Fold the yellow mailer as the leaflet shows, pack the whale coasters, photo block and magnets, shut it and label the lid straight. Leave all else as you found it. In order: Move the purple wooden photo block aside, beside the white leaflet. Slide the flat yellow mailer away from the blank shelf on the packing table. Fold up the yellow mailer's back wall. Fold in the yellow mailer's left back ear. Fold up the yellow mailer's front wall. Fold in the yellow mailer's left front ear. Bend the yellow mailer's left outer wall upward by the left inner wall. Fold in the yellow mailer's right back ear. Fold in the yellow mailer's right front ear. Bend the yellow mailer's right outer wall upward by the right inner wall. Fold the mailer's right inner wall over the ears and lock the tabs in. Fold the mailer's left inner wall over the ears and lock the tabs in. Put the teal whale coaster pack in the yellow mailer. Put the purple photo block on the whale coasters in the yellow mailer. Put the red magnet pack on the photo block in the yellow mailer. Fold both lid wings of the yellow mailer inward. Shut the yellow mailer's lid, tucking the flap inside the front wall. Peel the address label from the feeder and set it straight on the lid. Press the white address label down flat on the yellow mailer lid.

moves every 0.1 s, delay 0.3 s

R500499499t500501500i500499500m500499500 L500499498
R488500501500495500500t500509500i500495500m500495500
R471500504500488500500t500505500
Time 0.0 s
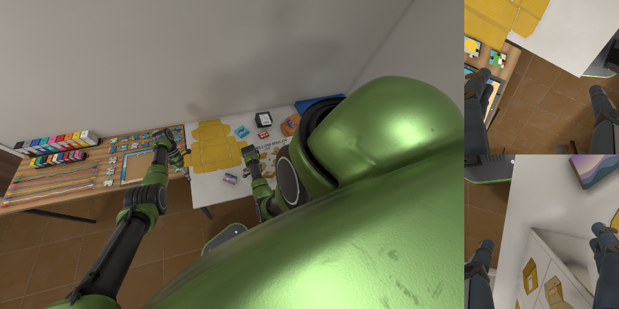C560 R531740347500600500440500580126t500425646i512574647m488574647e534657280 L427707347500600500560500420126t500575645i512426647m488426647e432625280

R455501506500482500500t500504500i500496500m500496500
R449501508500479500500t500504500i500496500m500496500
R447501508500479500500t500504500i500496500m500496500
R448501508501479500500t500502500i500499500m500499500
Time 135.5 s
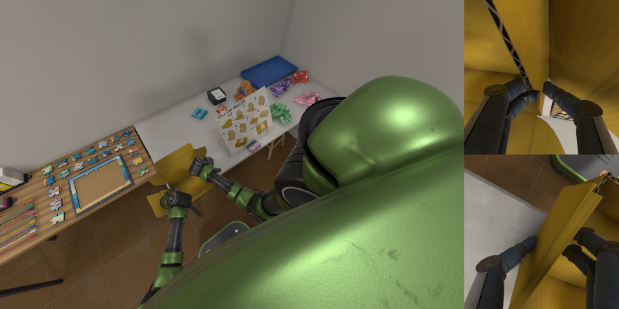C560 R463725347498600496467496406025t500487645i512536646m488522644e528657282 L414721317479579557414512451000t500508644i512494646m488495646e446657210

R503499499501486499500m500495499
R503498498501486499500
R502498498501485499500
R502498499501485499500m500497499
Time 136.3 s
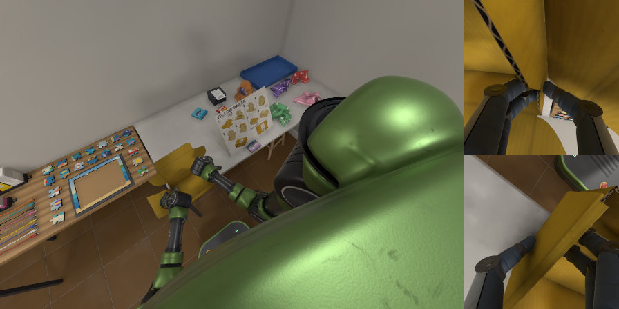C560 R463724347499600496482496402027t500485645i512538647m488520644e529657281 L414721317479579557414512451000t500508644i512494646m488495646e446657210

hold
R503502497498490502500
R504502497496489505500
R504503497495488507500
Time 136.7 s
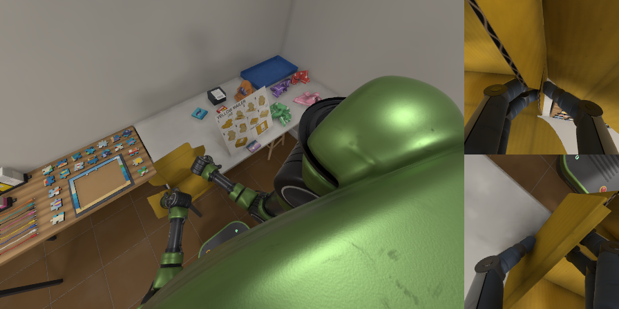C560 R463723348499600496487496401028t500484645i512539647m488520644e530657281 L414721317479579557414512451000t500508644i512494646m488495646e446657209

R504502497494487508500m500500501
R503502497494487508500
R503502497494487508500
hold
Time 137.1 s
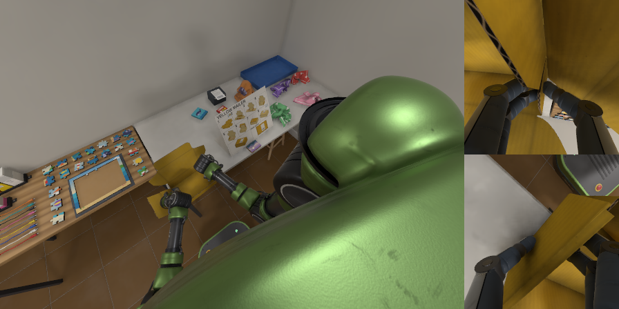C560 R463724348493599492490491401029t500484646i512539647m488520645e531657280 L414721317479579557414512451000t500508644i512494646m488495646e446657209

R502501496 L499506500
hold
hold
R500501497502496498500
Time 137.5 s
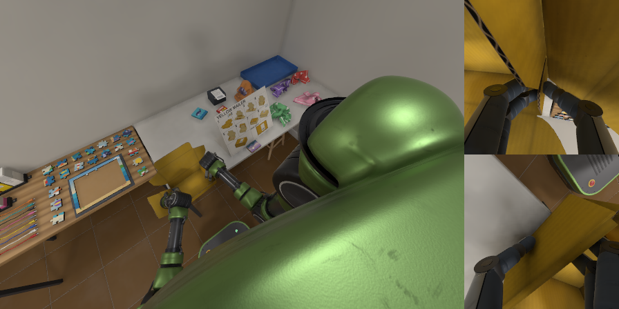C560 R463724348485598486495485401030t500484646i512541647m488521646e532657279 L414721317479579557414512451000t500508644i512494646m488495646e446657209

R498502498504501496500
R496502500505506495500
R495501501505508495500
R494501502506510494500t500522489i500468491
R493501503507512494500
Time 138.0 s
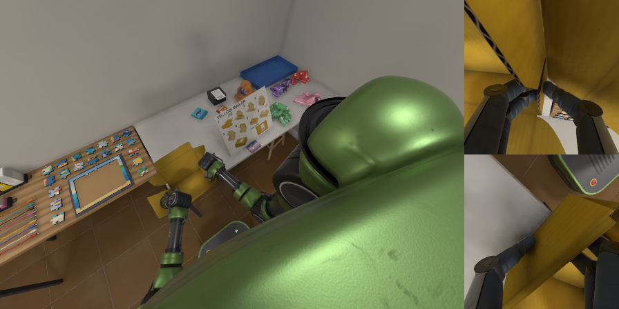C560 R463724348487598488491487401029t500484645i512540647m488521646e532657280 L414721317479579557414512451000t500508644i512494646m488495646e446657209

R493501503507513494500t500521490m500497499
R493501503507513495500
R495505501506509498500
R497508500505503501500i500477494m500497499
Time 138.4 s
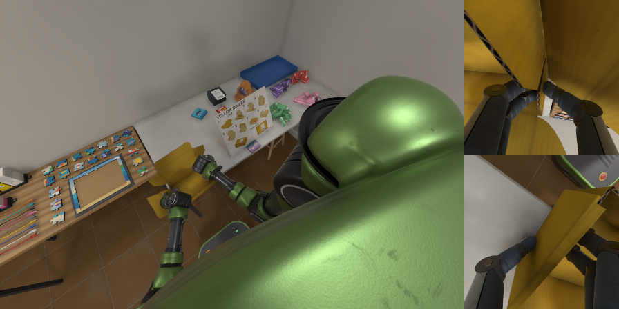C560 R461725349493600496475494403025t500486645i512535645m488522646e528657282 L414721317478579557414512450000t500508644i512494646m488495646e446657210

R499508499504494502500
R500507498503486501500
R501507498502482499500
R501507498501480499500i500480496
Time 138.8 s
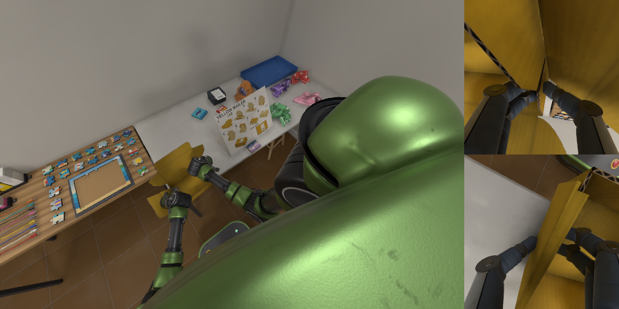C560 R460726351497600503463502407021t500487644i512530644m488521645e525657284 L414721317478579557414512450000t500508644i512493646m488495646e446657210

R502506497501479498500
R503506497501478498500
R503506497500480497500m500501500
R502506497499482496500
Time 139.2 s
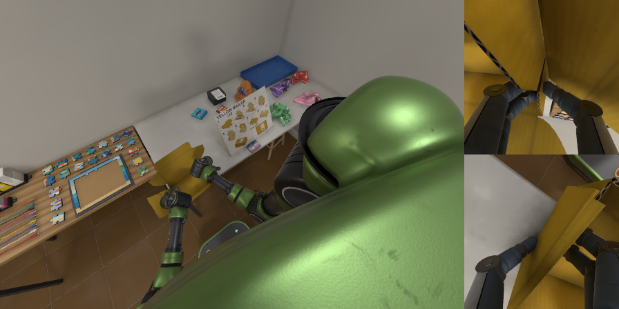C560 R460726351495600505478504403022t500487644i512533644m488519645e528657282 L414721317478579557414512450000t500508644i512493646m488495646e446657210

R503506497497483495500
R503505497497482495500t500518492m500492497
R503505497496482495500
R503505496496483495500
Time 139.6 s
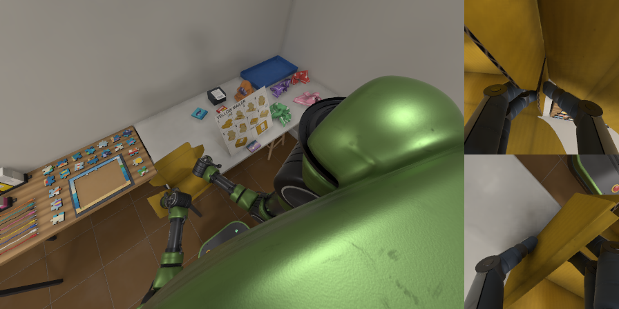C560 R460726351496600503494503400024t500487644i512538646m488520645e530657281 L414721317478579557414512450000t500508644i512493646m488495646e446657210

R504505496495483495500m500496499
R504505496495483495500
hold
hold
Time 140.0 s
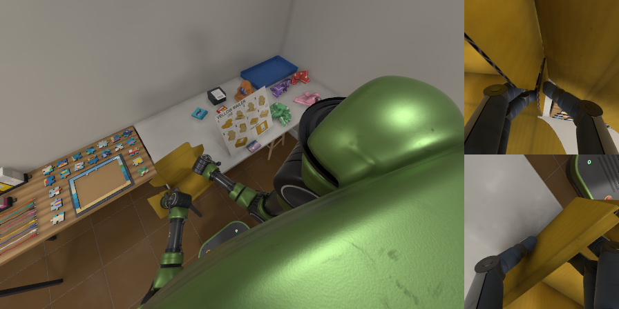C560 R461725352499600499504499400025t500486644i512540647m488517644e529657282 L414721317478579557414512450000t500508644i512493646m488495646e446657210

Rt500521491m500498499
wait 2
R504504495497489496500
R504503495
R504502495496489496500
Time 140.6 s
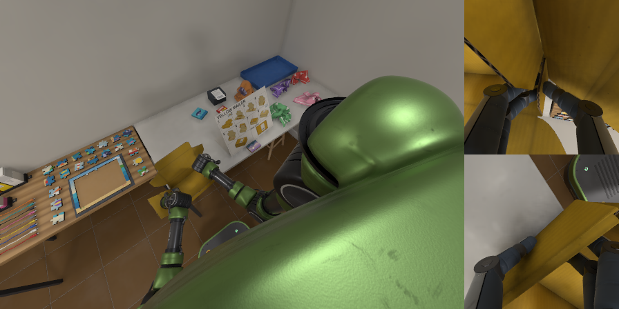C560 R461725352502600496509496400027t500485644i512541647m488516644e528657283 L414721317479580557414512450000t500508644i512493646m488495646e446657210

R504500495496489496500
R504499495496489496500
R504499495496489496500
Lt500485493i500521488m500518492
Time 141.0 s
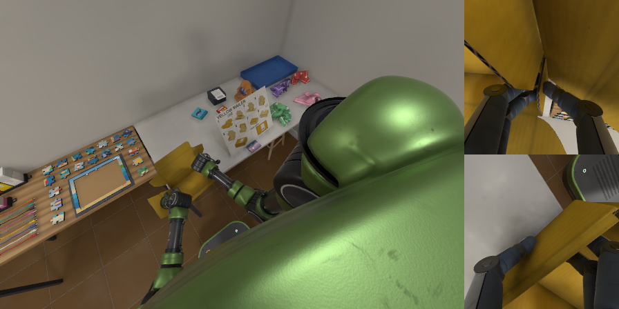C560 R461725352503600495509495401027t500485645i512541647m488516644e527657283 L414721317479580557414512450000t500508644i512493646m488495646e446657209

Rm500499500
hold
hold
R505501495497489497500
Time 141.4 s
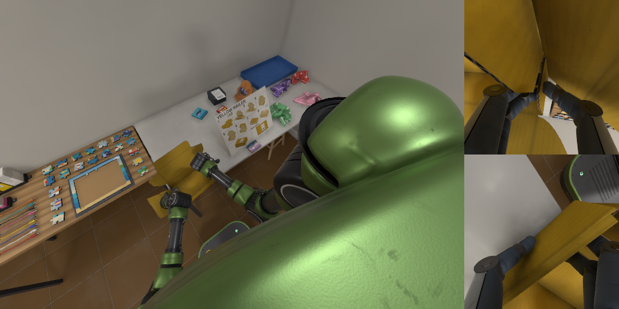C560 R461724351505600493509493401027t500484645i512541647m488516644e526657284 L414721317479580557414512450000t500508644i512493646m488495646e446657209

R506501494497488496500
R507502493497487495500 Lt500480489i500516492m500518491
R507502492497486494500
R507502491497486494500
R507502491497486494500
R508503491497486495500t500524489m500501500
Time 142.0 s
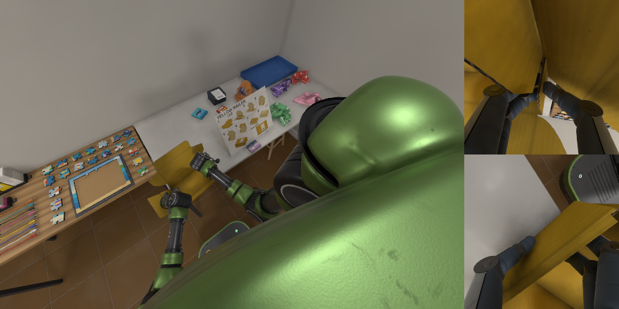C560 R461724351507599493510492401028t500484645i512541647m488516644e526657284 L414720317479580557414512450000t500508644i512493646m488495646e446657209

R508503492497486495500t500523490m500497499
hold
R507503493
Rt500526488i500470494
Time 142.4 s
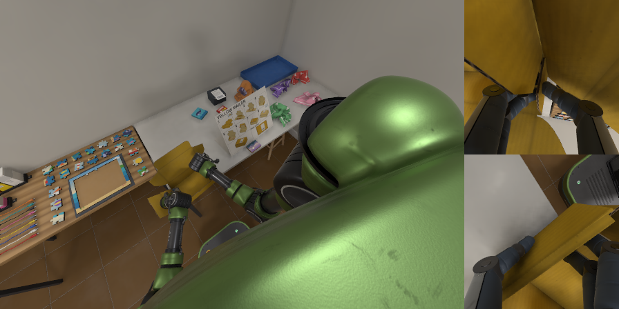C560 R462724350511599493512491401029t500482646i512541647m488515644e526657284 L415721317479580557414512451000t500507643i512492646m488494646e446657209

hold
hold
R505503495498494498500 L498506504
R505504495500500500500 L497506505
R504504495501505501500 L496506506499500500500
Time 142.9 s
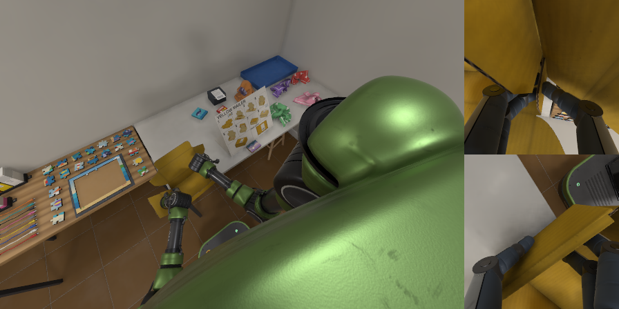C560 R463724349512599493513491401029t500482646i512542647m488514643e526657284 L415721316479580557414512451000t500507643i512492646m488494646e446657209

R503503496502509502500 L496506506
R501502498502511503500m500496499 L496506505499501500500
R500502499503513503500 L496506505
R499502499504515504500t500521490m500494498 L496505504
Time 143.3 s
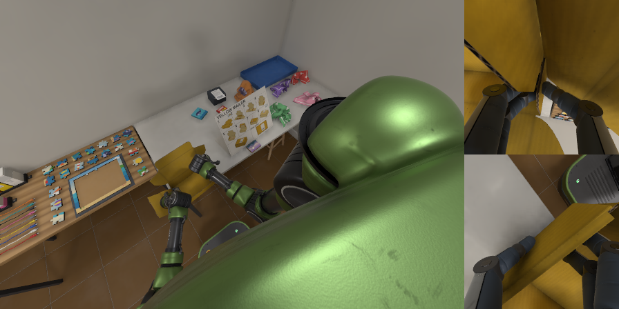C560 R463724349511599493505493400027t500484645i512541647m488515643e526657284 L414721317479580557414512451000t500507643i512493646m488494646e446657210

R499502498504516504500m500493497 L497505504
R499502499504517504500i500476495m500492497 L497505504
R499502499504517503500t500520491m500491497 L497505504499501499500
R498504500503513502500
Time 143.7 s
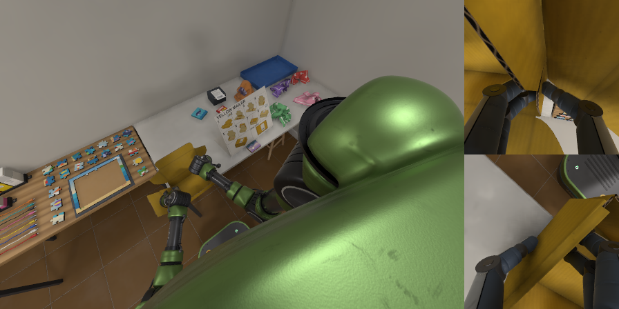C560 R463725349506600495486496401022t500487644i512536647m488516643e526657283 L413721319479580557413512452000t500507643i512492646m488494646e446657211

R498506499502509501500i500482496m500489496
R498508499501506501500
R498509499
R499509499500495500500
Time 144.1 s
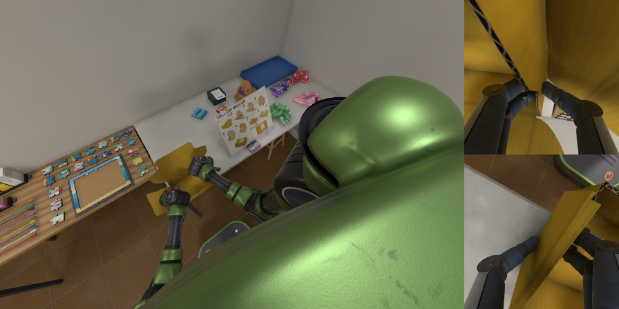C560 R463725349501600499465499406016t500490643i512530646m488516643e526657284 L413721320480580557413512453000t500507643i512492646m488494646e446657212

R500509498501486500500t500519491i500481496m500495499
R501509498501480500500
R502509497501478500500
R503509497500479500500
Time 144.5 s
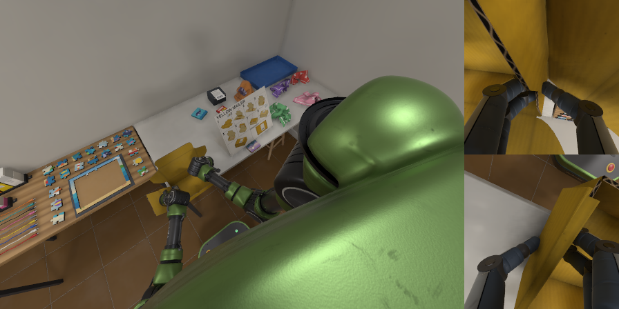C560 R462726349500600500461500408014t500491643i512529646m488516643e525657284 L412721320480579557413512453000t500507643i512492646m488494646e445657213

R503509496499480499500
R503509496499481498500
R504508496499481498500
R504508496498482497500
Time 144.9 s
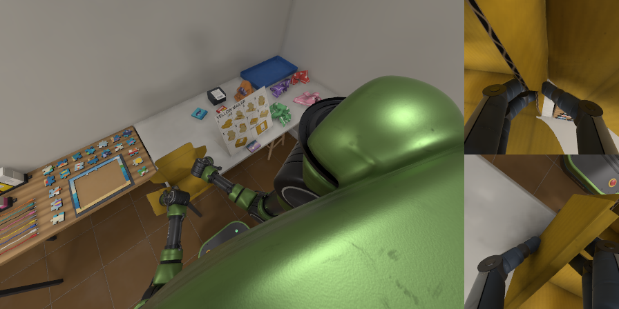C560 R463726350499600501482501402014t500491643i512531646m488514643e529657282 L413721320480579557413513453000t500507643i512492646m488494646e446657212

R504507496497483497500
R503506496497484496500
R504506496497485496500
R504506496497486497500
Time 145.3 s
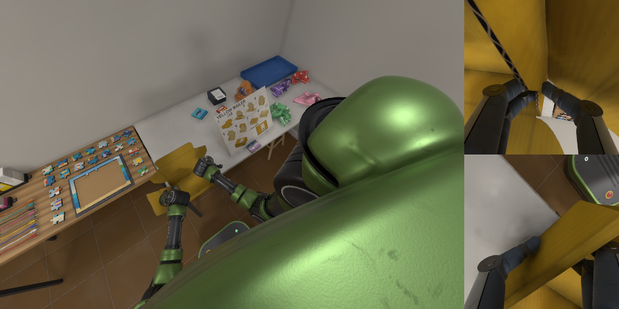C560 R463726350499600500496500400015t500491643i512535647m488512642e531657280 L413721320480579557413513453000t500507643i512492646m488494646e446657212

hold
hold
hold
R505508494501489499500
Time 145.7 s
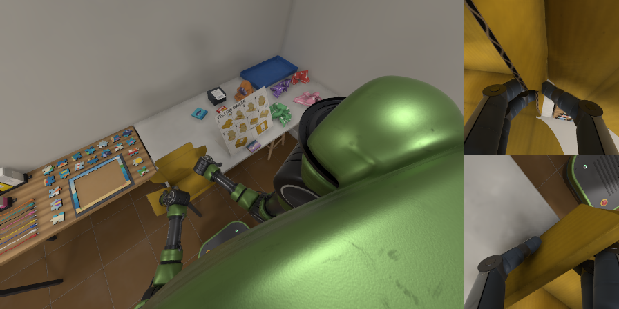C560 R463726350501600497504497400016t500491643i512538648m488512642e530657281 L413721320480580557413513453000t500506643i512492646m488494646e446657212

R505509494503490500500
R504509494503496500500
R503508495501503498500
R502508495500508498500
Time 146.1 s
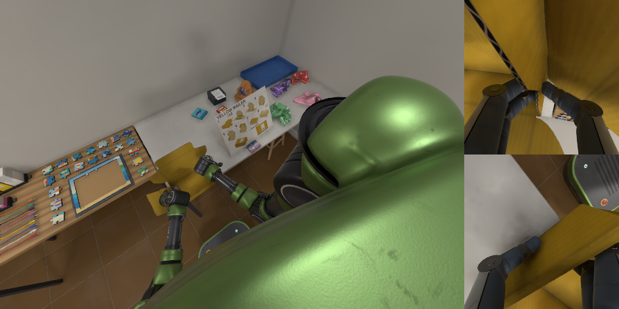C560 R463726350499600498504498400017t500491643i512538648m488512642e531657281 L413721320480580557413513453000t500507643i512492646m488494646e446657212

R500507496499511498500
R499506496500514499500
R498505497500516499500
R497504497500517499500t500516492i500480495m500498499
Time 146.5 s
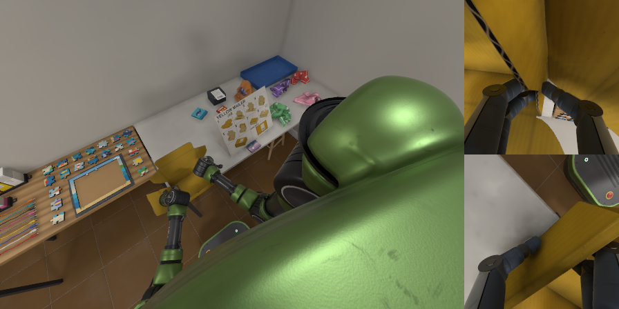C560 R463726349499600500492500400014t500492643i512534647m488512642e530657281 L413721320480580557413512453000t500507643i512492646m488494646e446657212

R496503498500517500500
R496502498500518500500i500484496m500495499
R496501498500517500500t500513493m500494498 L499505499
R496501498500512499500t500515493i500485496m500491497
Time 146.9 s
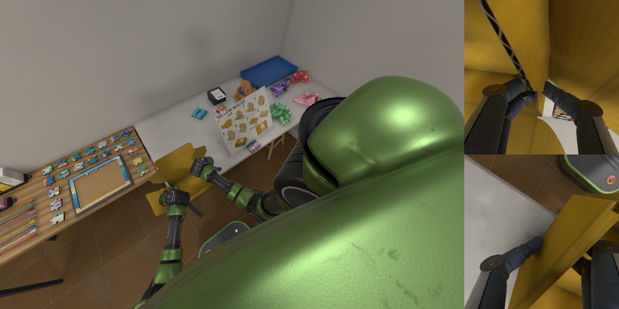C560 R463727349500600500471500404009t500495642i512529647m488513642e527657282 L412721320480579557413512453000t500507643i512492646m488494646e446657212

Rm500490496
Ri500488497
R498501499m500489496
hold
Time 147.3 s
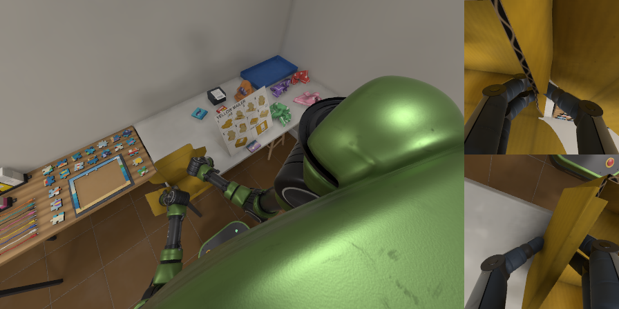C560 R462727349500600500453500412006t500496641i512525646m488514643e524657284 L412721320480579557413513453000t500507643i512492646m488494646e446657212

Rt500511495i500491498m500492497 Lt500482491i500519491m500518492
R498499499t500504498i500497499m500497499
R498498499t500499500i500501500m500501500
R498498499t500498500i500502500m500502500
Rt500497500i500503500m500503500
Rt500497500i500504500m500504500
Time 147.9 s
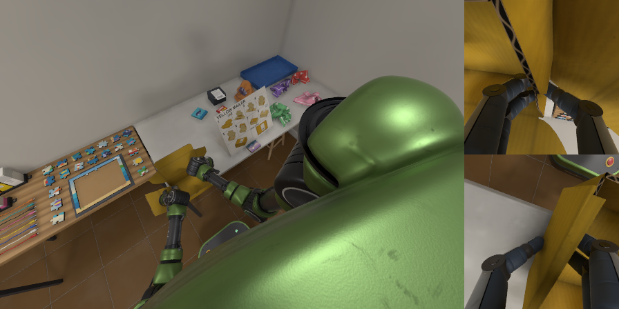C560 R462727349501600500453500412007t500496642i512525646m488514643e523656285 L412721320480579557413513453000t500507643i512492646m488495646e446657212

R499498500500501501500t500483502i500508500m500511502
R500490499498507502500t500479502i500508500m500514503
R500482499496513504500i500507500m500514503
R499476500495517505500t500493501i500504500m500506501
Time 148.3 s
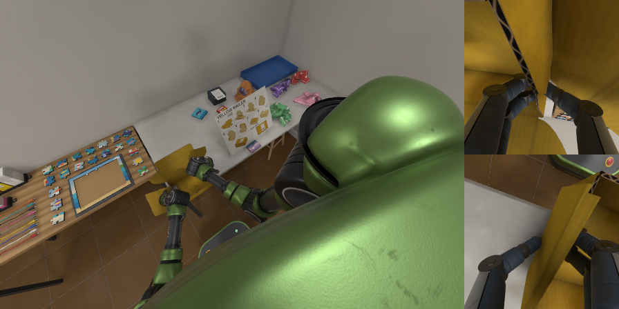C560 R462726349501600500453500412015t500491643i512528646m488518643e523656285 L413721320480579557413513453000t500507643i512492646m488495647e446657212

R499475500494519505500m500498501
R499475500494519505500m500495500
R500475499494519505500i500498500m500494500
R501478500494518505500i500494500m500495499
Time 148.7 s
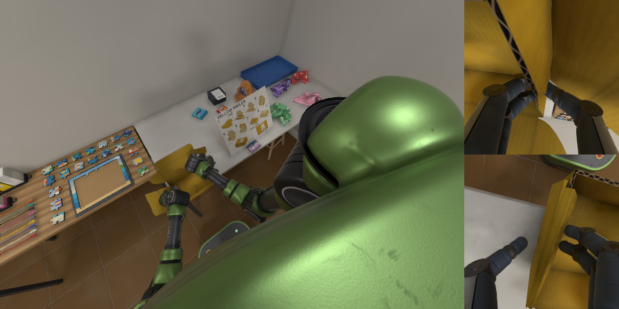C560 R462721348496600496442495419046t500472645i512538647m488532647e523656286 L413721320480579558413513453000t500507643i512492646m488495647e446657212

R503481501495518506500i500492500m500496499
R505488502495517509500i500491500m500498500
R508493502496517511500t500499500i500495500
R510497503496516512500i500495500m500501500
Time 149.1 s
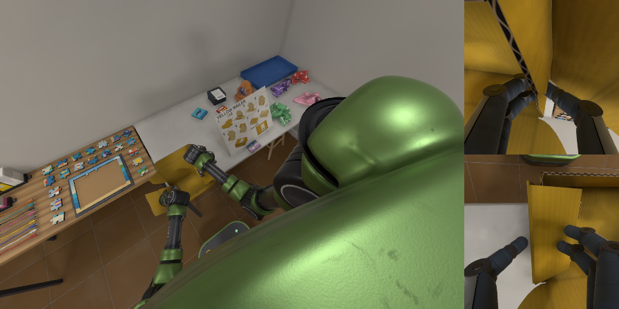C560 R461712348488599491425485435042t500473645i512537647m488527647e522656288 L413721320480579558413513453000t500507643i512492646m488495647e446657212

R511498503497516512500t500504499i500498499m500498499
R511498503497516512500t500507499i500496499m500496499
R510498503498515512500t500508498m500495499
R507499502498510508500t500498501i500499501m500502501
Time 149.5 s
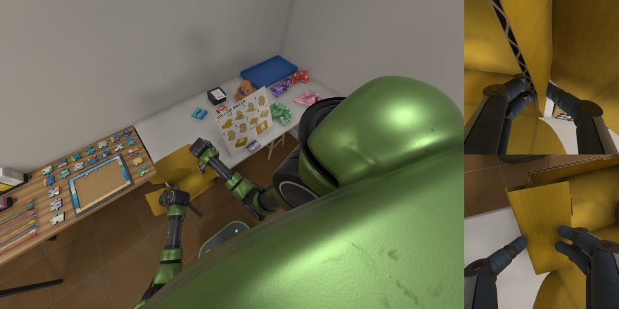C560 R463709349474596490416472453038t500472645i512529647m488525646e525656287 L413721320480579557413513453000t500507643i512492646m488495647e446657212

R503499501499505504500i500500501
R501500500
hold
R500500499 Li500519490m500517492
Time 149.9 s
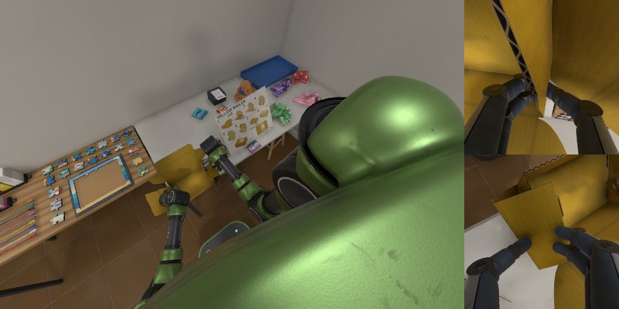C560 R466708351459591493414459470029t500478644i512526646m488522646e529657284 L412721320480579557413513453000t500507643i512492646m488495647e446657212

hold
hold
hold
R500500499
hold
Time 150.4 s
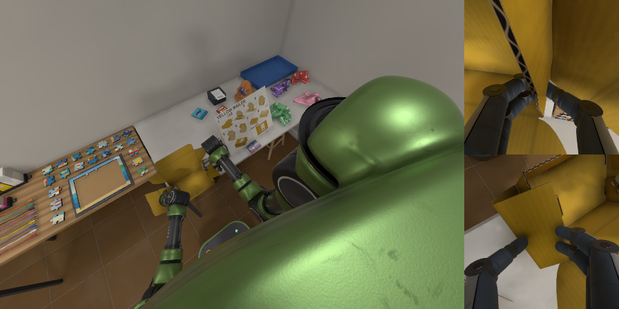C560 R466708351458591493414458471036t500473646i512526647m488526647e529657283 L412721320480579557413512453000t500507643i512492646m488495647e446657212

hold
R503500503496496505500 L499503500
R507501506493492510500 L499502501
R510501510491489514500
R510502510490488515500
R509504510490488515500 L500503500
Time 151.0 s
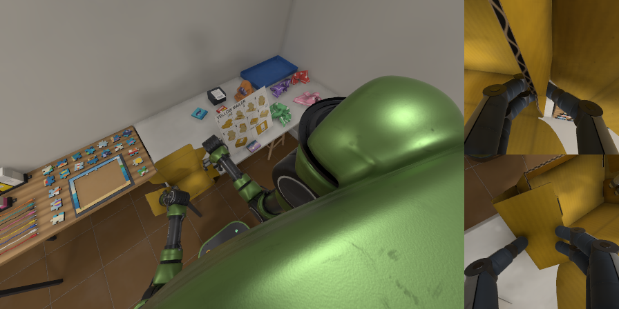C560 R467708351456589489416455470036t500473646i512526647m488526647e529657284 L412721320480579557413513453000t500507643i512492646m488495647e446657212

R507507509490488515500
R505510508491489516500
R503512507491489516500
R498513505490490516500
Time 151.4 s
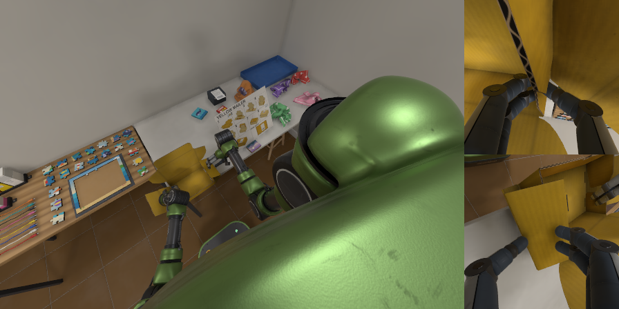C560 R470709354443577471431436466036t500473646i512526647m488526647e529657287 L412721320480580557413513453000t500507643i512492646m488495647e446657212

R492511502490492515500
R486506497494494510500
R483499492
R482494489503498497500
